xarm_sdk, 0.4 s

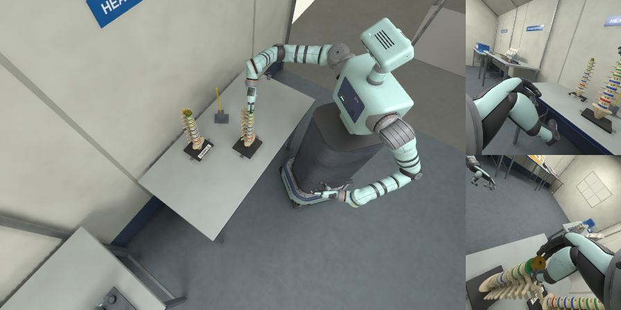R 526 -136 1100, -1 -1 -100, 45 89 -1, 27, tips 11 19 105, 21 59 106, 5 59 105. L 296 269 873, 37 -85 -39, -93 -31 -20, 34, tips 13 -7 93, 13 -72 93, 5 -37 62. Base. Camera 771 593 2056, -8 -46 -89, -97 25 -4
right.set_servo_cartesian([525.8, -135.6, 1100.2, -179.6, -0.2, 153.3])
right.set_gripper_position(281)
right.move_thumb(11.2, 19.4, 104.6)
right.move_index(20.6, 58.5, 105.7)
right.move_middle(4.6, 58.8, 105.5)
left.set_servo_cartesian([295.6, 268.6, 872.9, -152.6, -64.0, -96.6])
left.set_gripper_position(363)
left.move_thumb(12.8, -7.1, 93.2)
left.move_index(13.1, -71.5, 93.4)
left.move_middle(5.1, -36.7, 62.3)
base.move(0.0, 0.0, 0.0)

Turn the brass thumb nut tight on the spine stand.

right.set_servo_cartesian([526.5, -134.6, 1100.7, -180.1, 0.1, 189.6])
right.move_thumb(11.5, 19.9, 104.5)
right.move_index(20.6, 58.3, 105.6)
right.move_middle(5.6, 58.8, 105.5)
left.set_servo_cartesian([296.0, 268.9, 872.7, -152.6, -64.0, -96.6])
left.move_thumb(13.6, -7.1, 92.8)
left.move_index(13.1, -71.7, 93.4)
left.move_middle(5.1, -36.5, 62.4)
